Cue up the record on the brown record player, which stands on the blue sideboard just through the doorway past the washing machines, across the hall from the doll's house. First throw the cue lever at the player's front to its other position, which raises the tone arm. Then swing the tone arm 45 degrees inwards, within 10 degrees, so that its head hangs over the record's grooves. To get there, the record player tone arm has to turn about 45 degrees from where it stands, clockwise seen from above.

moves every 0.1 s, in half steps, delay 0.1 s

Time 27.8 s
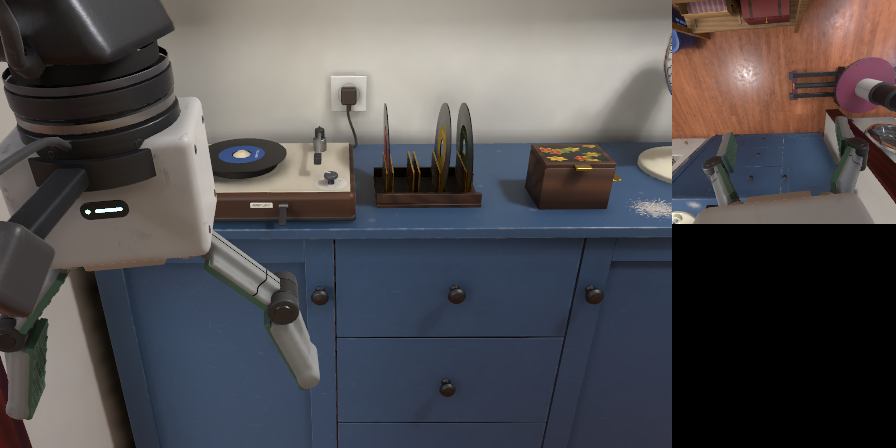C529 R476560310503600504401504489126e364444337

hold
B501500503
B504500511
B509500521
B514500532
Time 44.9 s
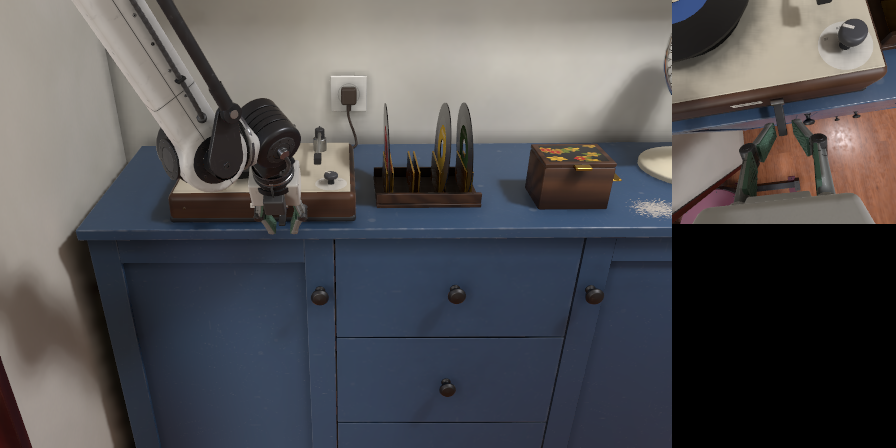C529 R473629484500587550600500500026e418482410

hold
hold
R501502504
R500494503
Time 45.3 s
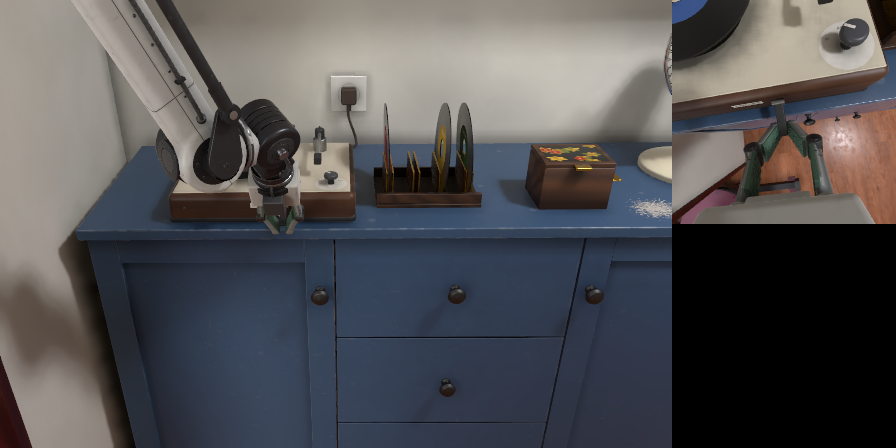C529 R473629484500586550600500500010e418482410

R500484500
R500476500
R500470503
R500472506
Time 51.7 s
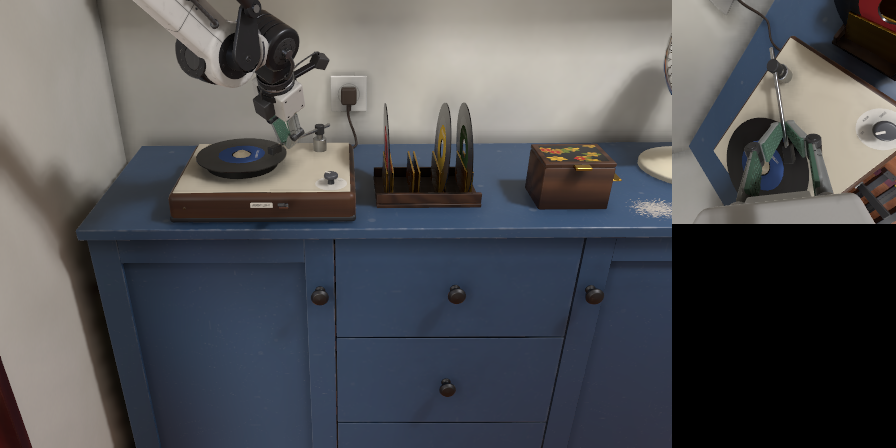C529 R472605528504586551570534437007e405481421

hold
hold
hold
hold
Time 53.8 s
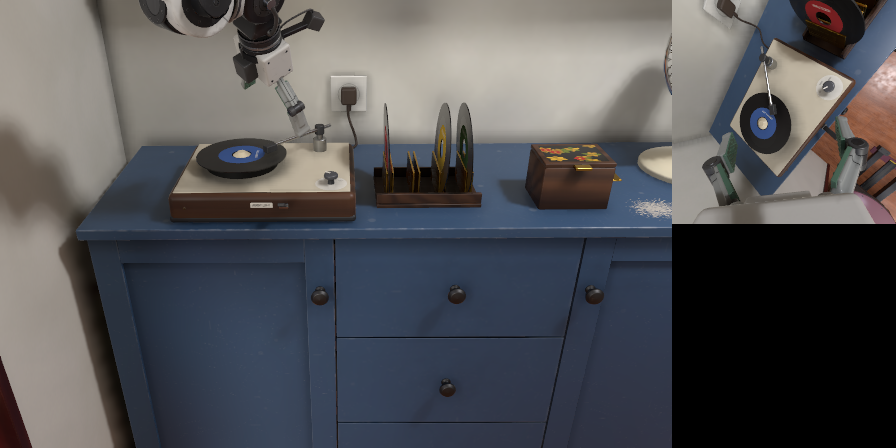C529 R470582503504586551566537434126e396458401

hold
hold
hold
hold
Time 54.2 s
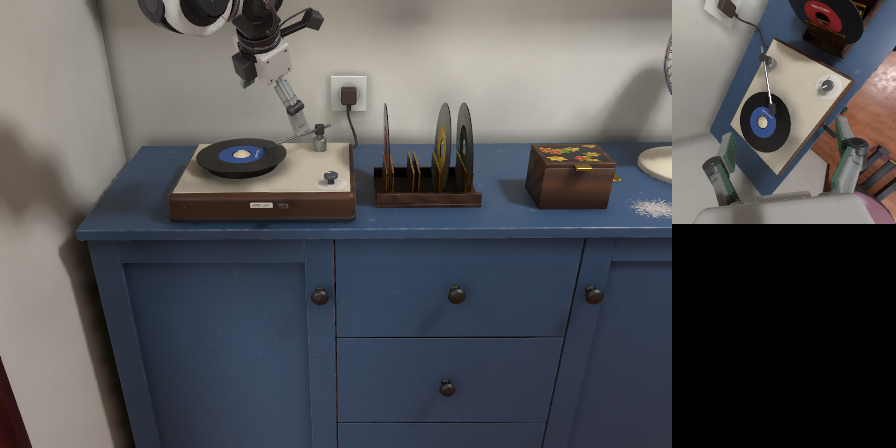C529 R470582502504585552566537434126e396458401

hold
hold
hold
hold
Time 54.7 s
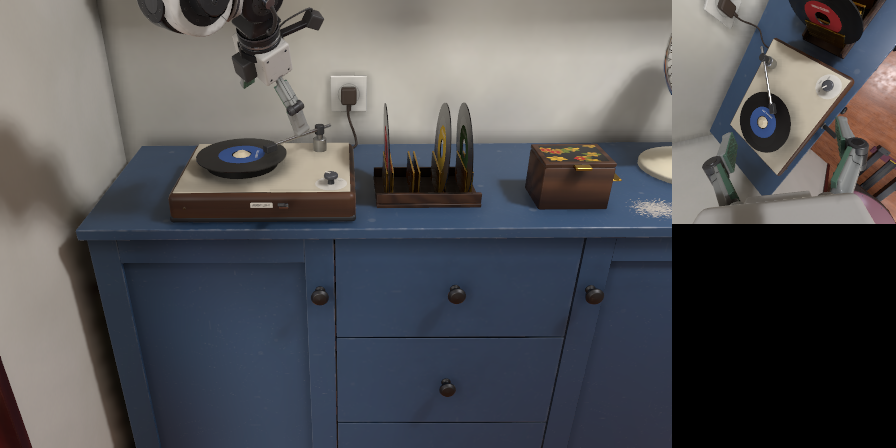C529 R470582502504585552566537434126e396458401

done
